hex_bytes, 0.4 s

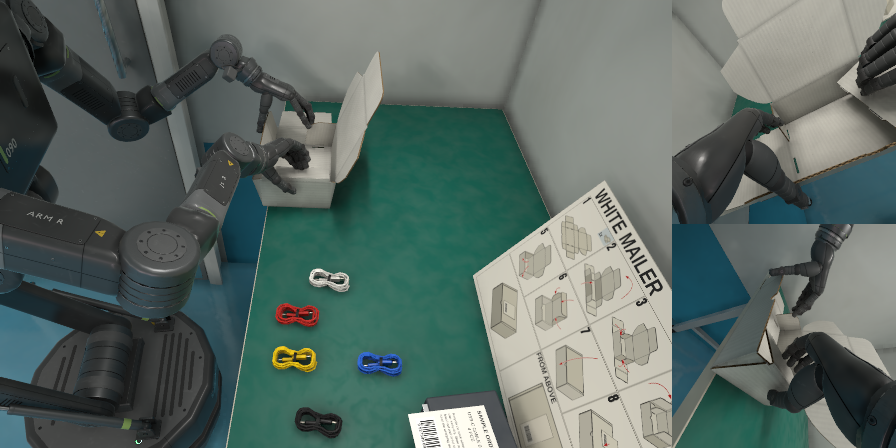R -68 664 791, 58 81 11, 7 -18 98, 51, tips 17 15 124, 18 85 125, 4 77 125, -13 72 121, -27 75 109. L -102 664 991, 17 97 -19, -99 16 -4, 96, tips 15 20 120, 21 -105 124, 5 -113 124, -13 -107 122, -28 -104 102. Base. Camera 1533, 3 71 70, 100 -4 0

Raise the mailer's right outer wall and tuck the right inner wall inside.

7B48337A17B87E3824A378008008008008008008008008008008008008008008008057FE7F5800800800000800800800800800800800800800800800800800800800800800800
